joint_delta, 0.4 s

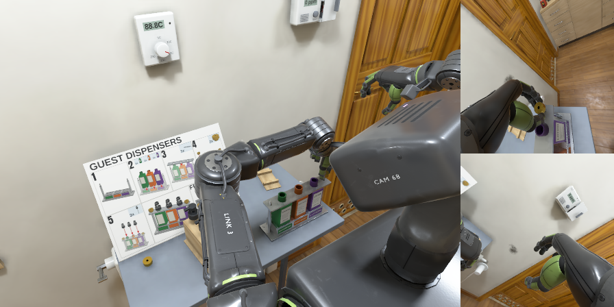R joints 139 90 -89 127 78 -86 29, 385 -401 1271, 38 -19 -90, 92 4 38, 59, tips 15 10 125, 24 83 125, 6 84 125, -10 40 65, -21 39 59. L joints 99 -14 -92 74 80 -57 35, 406 -272 1054, -1 0 -100, -50 87 1, 18, tips 15 -32 124, 24 -66 125, 6 -65 125, -10 -43 55, -22 -42 51. Torso joints 451. Base. Camera -63 295 1625, 73 -37 -58, -48 -87 -4

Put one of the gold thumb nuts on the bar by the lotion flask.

R499500499499500501499501t500500500i500501500m500500500r500500500l500500499 L489499491499490507503485t502489497i499506499m500504499r500500500l501501501 B500500500
